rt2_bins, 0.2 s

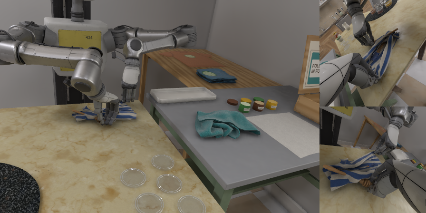R 651 -33 777, -1 0 -100, -52 85 1, 1, tips 17 41 134, 25 67 135, 6 50 135, -11 53 131. L 518 106 789, -12 6 -99, -90 42 14, 0, tips 18 -47 134, 25 -55 136, 6 -50 134, -11 -51 131. Base. Camera 1417 -284 1245, -76 48 -44, 48 87 13

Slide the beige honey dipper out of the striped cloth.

0 130 130 128 128 128 128 255 128 128 128 128 128 128 128 128 128 128 128 128 128 128 128 128 128 128 255 128 128 128 128 128 128 128 128 128 128 128 128 128 128 128
